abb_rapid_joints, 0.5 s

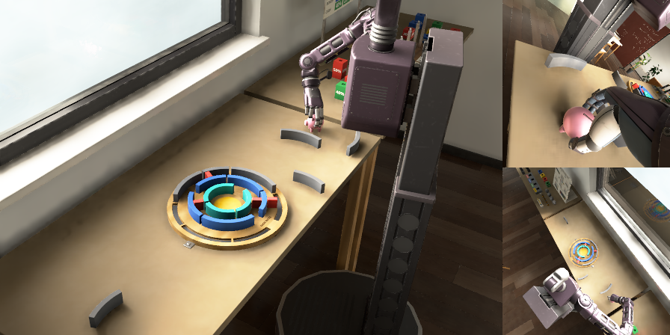R joints 50 87 -88 105 118 -65 -116, 251 -338 842, 0 0 -100, -45 89 0, 51, tips 13 7 105, 19 72 105, 5 70 105, -8 34 55, -18 33 50. Torso joints 694. Base. Camera -19 1441 1847, 22 -79 -56, -96 -29 3
MoveAbsJ [49.7,87.3,-87.6,105.2,117.7,-64.9,-116.2], vmax, fine, tool0;
g_MoveTo 51.3;
Set_thumb [12.5,6.9,104.6];
Set_index [19.5,71.5,105.5];
Set_middle [5.1,70.1,104.9];
Set_ring [-8.0,33.7,55.0];
Set_little [-17.8,33.0,49.9];
Set_torso [694.4];
Set_base [0.0,0.0,0.0];

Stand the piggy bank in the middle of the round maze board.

MoveAbsJ [49.5,87.1,-87.7,105.0,117.6,-64.6,-116.4], vmax, fine, tool0;
g_MoveTo 43.8;
Set_thumb [12.5,12.6,104.6];
Set_index [20.0,67.7,105.5];
Set_middle [5.6,65.6,105.2];
Set_ring [-8.1,33.7,54.2];
Set_little [-17.7,33.1,49.9];
Set_base [0.1,0.2,0.0];
